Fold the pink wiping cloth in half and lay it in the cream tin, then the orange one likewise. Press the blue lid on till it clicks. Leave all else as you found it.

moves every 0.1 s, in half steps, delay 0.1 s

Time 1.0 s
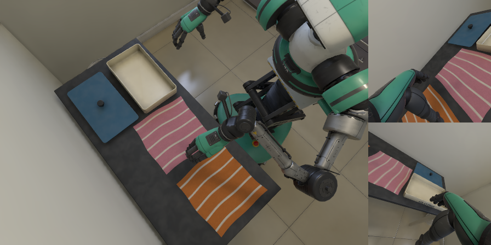C570 R508686407499600500408500460096t515488623i521606624m504606625r487607622l472604602e569633493 L520693297500600500591500541096t515512623i521394624m504394625r487393622l472396602e607682266

hold
Lm500502500
Li498500500m500519499r500511501l500502501
Li496500500m500544485r500542494l502524507
Li495500500m501555462r502563467l506554496
Lm502541456r503550448l507561468
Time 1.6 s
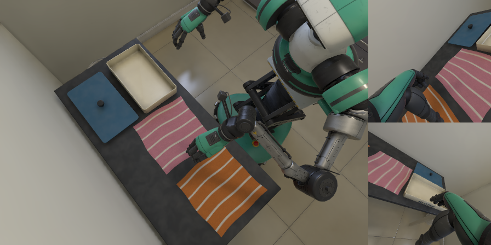C570 R508686407499600500408500460096t515488623i521606624m504606625r487607622l472604602e569633493 L520693297500600500591500541086t515512623i518395624m504428617r487423620l473411608e607682266

Li498500500m502517469r502523457l505538455
Lm501504488l501510466
Lm500501494l500499484
Lm500500496r500500498
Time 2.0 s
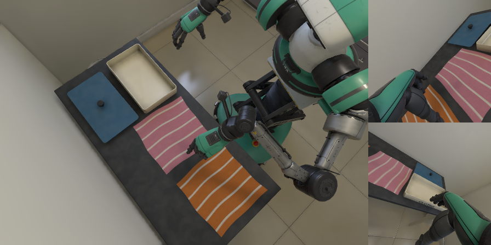C570 R508686407499600500408500460096t515488623i521606624m504606625r487607622l472604602e569633493 L520693297500600500591500541072t515512623i515395624m506456579r490461571l478461564e607682266

Rm500498500 Lr500499496l501500496
Ri498500500m500481499r500489501l500498501
Ri496500500m500456485r500458494l502476507 Lm500500499r500500498
Ri495500500m502445462r502437467l506446496 Lr500500499
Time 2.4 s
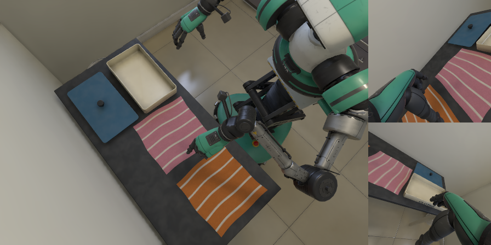C570 R508686407499600500408500460096t515488623i520606624m504594625r487599622l472602603e569633493 L520693297500600500591500541072t515512623i515394624m506456575r490460567l479461559e607682266

Rm502459456r503450448l507439468
Ri498500500m502483469l505462455
Rl501489465
Rm500499494l500500486
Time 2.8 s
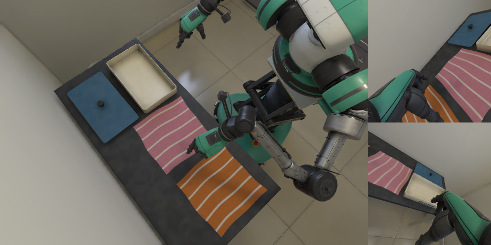C570 R508686407499600500408500460071t515488623i516605624m506544579r490540572l479537570e569633493 L520693297500600500591500541072t515512623i515394624m506456574r490460566l479461559e607682266

Rm500500496r500500495l501500495
Rl501501496
R496500501498502501500r500501497l500501497e499508504
R490502503496504499500e493522506
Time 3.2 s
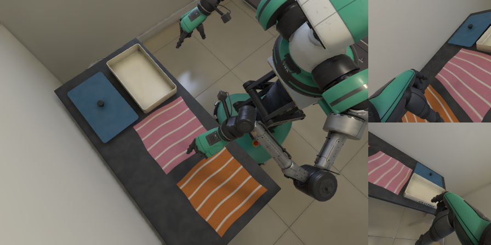C570 R508686407499600500408499460072t515488623i515605624m506544575r490540567l479539560e569633493 L520693297500600500591500541072t515512623i515394624m506456574r490460566l479461559e607682266

R483504505493506498500e485538506
R476508505491508496500e482552511
R473514501489510497500e475564507
R471520494488512495500e465574501
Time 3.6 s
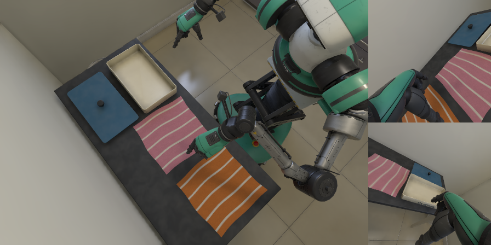C570 R504687407501600494406499465072t515488623i515605624m506544575r490540566l479539560e567640495 L520693297500600500591500541072t515512623i515394624m506456574r490460566l479461559e607682266

R470526483488510493500e457582493
R472532473490508493500
R474534458492506492500e442586471
R478538444493504491500e435584454
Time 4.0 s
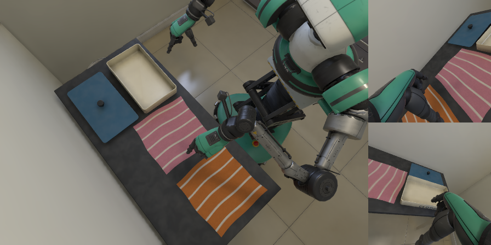C570 R498693403506599486404501471072t515488623i515606624m506544575r490540566l479539560e558657493 L520693297500600500591500541072t515512623i515394624m506456574r490460566l479461559e607682266

R483534426496500495500e432576442
R493534415501498496500e431564430
R500528404504494499500e431554418
R507522400507492502500e433540411
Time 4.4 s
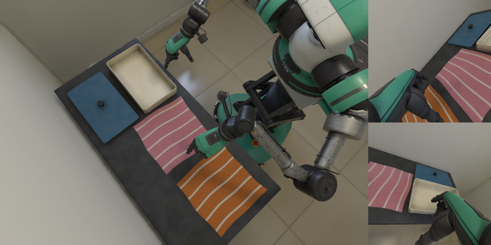C570 R495701387511598484404506471072t515488623i515606624m506544575r490540566l479539560e544673482 L520693297500600499591500541072t515512623i515394624m506456574r490460566l479461559e607682266

R512514401510492506500e439524409
R517508406510492507500e447512409
R519502414511492509500e457504414
R521500426511492511500e466498422
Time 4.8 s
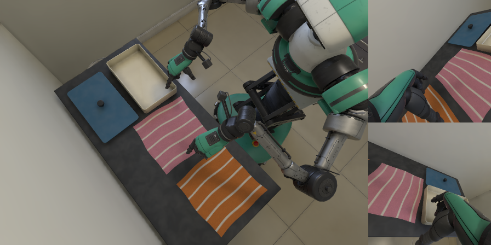C570 R498704367508599492406505466072t515488623i515606624m506544575r490540566l479539560e532679463 L520693297500600499591500541072t515512623i515394624m506456574r490460566l479461559e607682266

R520496438510492512500e473494435
R518496451507494509500e482494449
R514496467506496507500e488494464
R507496481
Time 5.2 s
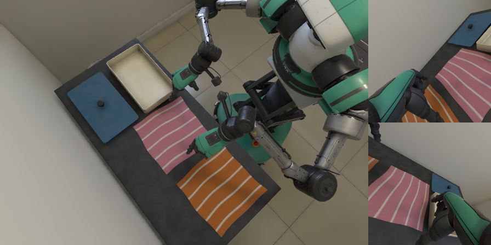C570 R501704355502600499408501461072t515488623i515606624m506544575r490540566l479539560e526678448 L520693297500600500591500541072t515512623i515394624m506456574r490460566l479461559e607682266

hold
hold
hold
hold
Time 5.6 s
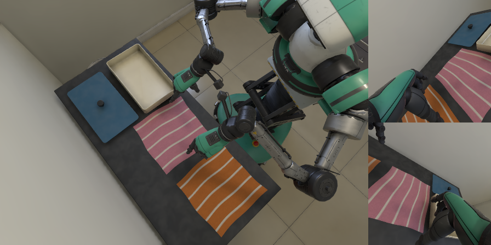C570 R502704354501600500408501461072t515488623i515606624m506544575r490540566l479539560e525678445 L520693297500600500591500541072t515512623i515394624m506456574r490460566l479461559e607682266

B500499501
B504493507
B511482517
B519469530
B525459540
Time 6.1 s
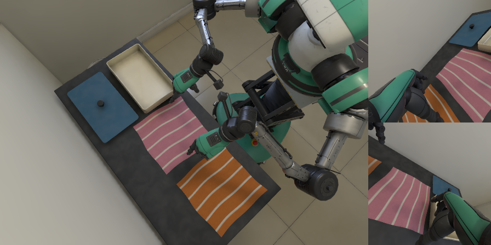C570 R501703352500600500409500459072t515488623i515606624m506544575r490540566l479539560e521678445 L520692296500600500590500543072t515512623i515394624m506456574r490460566l479461559e607682267

B530452547
R496500501500500500500 B533449550
B532449550
B529454546
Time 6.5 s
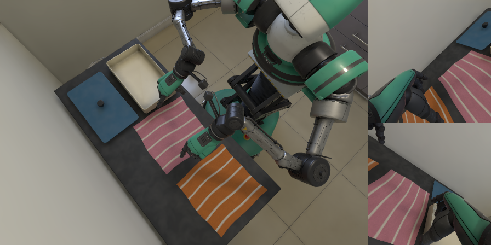C570 R486703349501600500415501448072t515488623i515606624m506544575r490540566l479539560e495678443 L512693295500600500584500554072t515512623i515394624m506456574r490460566l479461559e603682277

R502500499 B523462538
B517473527
B508486514
hold
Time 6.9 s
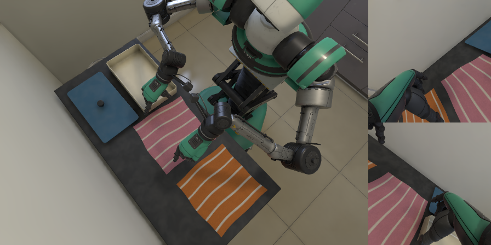C570 R474704343501600500421501438072t515488623i515606624m506544575r490540566l479539560e473678437 L506693293501600500578500563072t515512623i515394624m506456574r490460566l479461559e599682286

hold
hold
hold
hold
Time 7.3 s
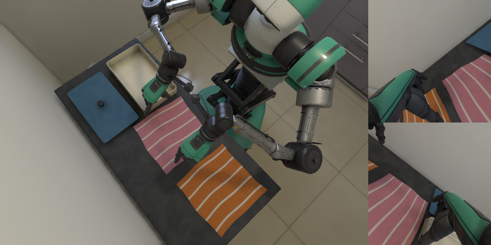C570 R475703342500600500422500438072t515488623i515606624m506544575r490540566l479539560e472678437 L508692293500600500577500564072t515512623i515394624m506456574r490460566l479461559e599682286

hold
hold
L502500501
R500502500t500502501i500498501 L499508504500502500500t500498501i500502501
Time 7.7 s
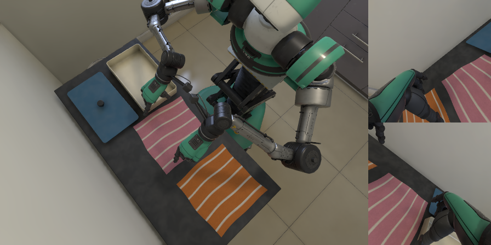C570 R474704342500600500422501438072t515488623i515606624m506544575r490540566l479539560e472678437 L507693293500600500577500564072t515512623i515394624m506456574r490460566l479461559e599682286

R500508500t500509503i500491503m500500498r500500498l500500499 L498518507t500490503i500509503m500500498r500499498l500500499
R501510502t500504501i500496501m500500499r500500499l501500500 L498522509500504500500t500496501i500504501m500500501r500499500l500500501
R501510502t500507502i500494502 L499522511t500492502i500506502m501500500r500500499l500500501
R501510502t500516502i500486502m500500498r500500498l500501498 L499524511500504500500t500484502i500514502m500500498r500500498l500500498
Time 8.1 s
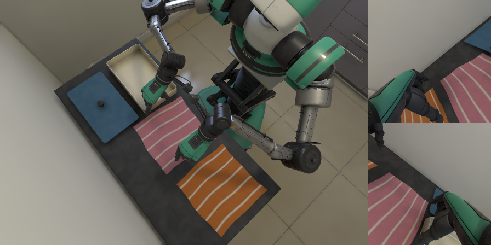C570 R474705342500600500422501438062t515494625i516598626m506544573r490540565l479539559e472678437 L507696294500600500578500562062t515506625i516402626m506456573r490460565l479461559e600683286

R501510502t500503500i500500499m500500501r500500501l500500501 L498526509500504500500t500498500i500500499m499500500r500501500l501500500
R500512500i500503498l500500501 L498528509500504500500t500503498i500497498m500500501r500500501l500500501
R500514500t500495498i500505498 L498528509500504500500t500505498i500495498m500500502
R500516500t500500499i500498499 L498528509t500500499i500502499
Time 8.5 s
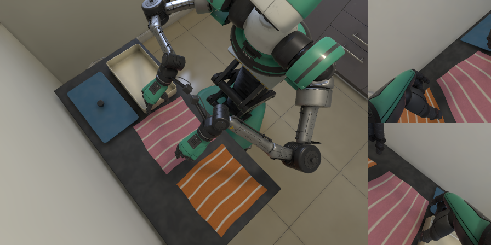C570 R474707343500600500422501438054t515500625i516594626m506544574r490540566l479539559e472679438 L506701296501600500580500560054t515500625i515406626m506457574r490460565l479461559e601686287

R501518502t500502500i500496500 L498532509501504502500t500497500i500504500
R501522502t500504500i500495500 L499536511t500496500i500505500
R501526502t500504500i500495500 L497540511500504500500t500496500i500505500
R500532500i500495500 L496548509t500496500i500505500
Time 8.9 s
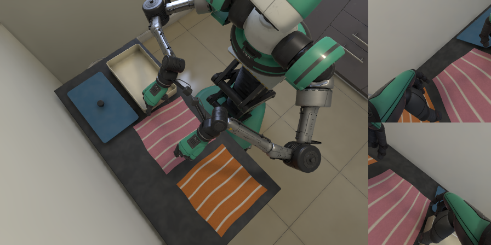C570 R474711343500600501422501438052t515500625i516591625m506544574r490540566l479539560e473681439 L506708298500600500581500558051t515499625i516409625m506456574r490460566l478461560e603688288

R500542500t499503500i499496500 L498556509500504500500t499496500
R500550500t499503500 L500558506t500496500
R500548500t500503500 L499554504t500496500
R500530500t500503500 L501534502t500495500i500507500m500500499r500500499l501500499
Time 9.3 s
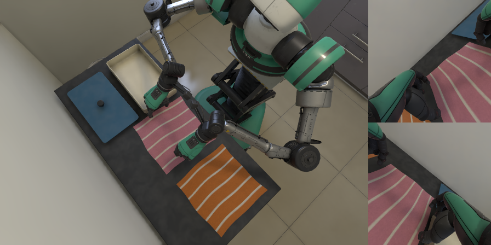C570 R474720343500600501422501438045t515505625i515585625m506544574r490540566l479539560e474684440 L505719300500600500583500556044t515494625i516414625m506456574r490460566l478461560e605693290

Rt500501500i500497500 Lt500499500i500501500m500500499r500501500l501500500
Rt500506500i501492500m500500498r500500498l500500498 Lt500497500i500504500r500500499
Rt500499500i501500500m500499500r499500500l500500499 Lt500501500i499497500m500500501r500500501
R501502502t500501500i500503500m500500501l500500501 L500502500m500500501
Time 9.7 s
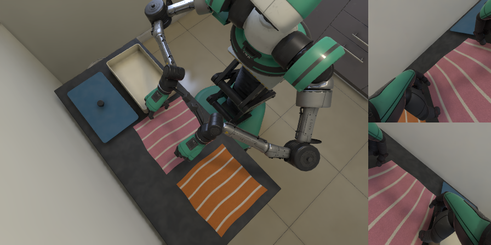C570 R474724343500600501422501438040t515508625i515582625m506544574r490540566l479539559e474686441 L505724300500600500583500556039t515491625i516417626m506456574r490460566l479461560e606694290

R499514502t500499500m500500501r500500501l500500501 L500514500
R499528502 L501528502i500499500
R496536501498502501500i500501500 L501534502
R496534501 L502532501
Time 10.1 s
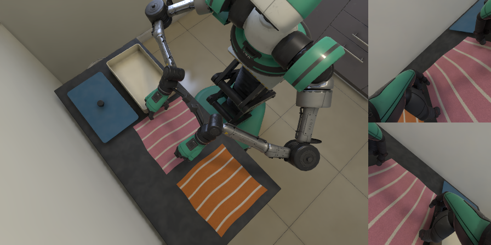C570 R474727343500600501422501438041t515508625i515585626m506544574r490540566l478539560e475687441 L506727300500600500583500556041t515491625i515415626m506456574r490460567l479461560e607695291

R499524502 L502522501
R501512502 L502512499
L500506500
L500508500
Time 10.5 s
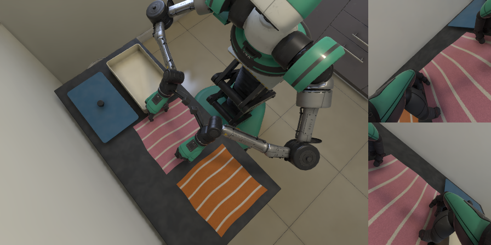C570 R473732343500600500421500438041t515508625i515585626m506544574r490540566l478539560e476689442 L506732300500600500583500556041t515492625i515415626m506456575r490460567l479461560e608697292

Rl501500500
hold
R500506500502500499500 L500506500
hold
Rt500499499 Li500499500
